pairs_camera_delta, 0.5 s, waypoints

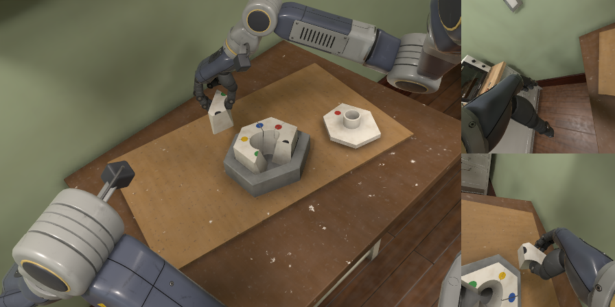R -27 -110 928, 14 68 72, -98 -3 21, 26, tips 15 25 124, 24 66 126, 6 65 125, -10 43 56, -22 42 51. L -204 185 543, 14 68 72, 93 15 -33, 96, tips 15 12 123, 21 -106 124, 4 -106 125, -13 -107 122, -28 -104 102. Base. Camera 755, -14 -68 -72

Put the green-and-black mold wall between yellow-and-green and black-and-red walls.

R: position x=+34 y=+18 z=-23 rotation rx=-5.7 ry=-26.9 rz=-28.9 grip=-15 thumb thumb_x=+1 thumb_y=+15 thumb_z=-4 index index_x=-1 index_y=-8 index_z=-2 middle middle_x=+0 middle_y=-7 middle_z=-3 ring ring_x=+0 ring_y=-1 ring_z=+0 little little_x=+0 little_y=+0 little_z=+0 | L: position x=+0 y=+0 z=+0 | base forward=+0 left=+0 turn_left=+0.0
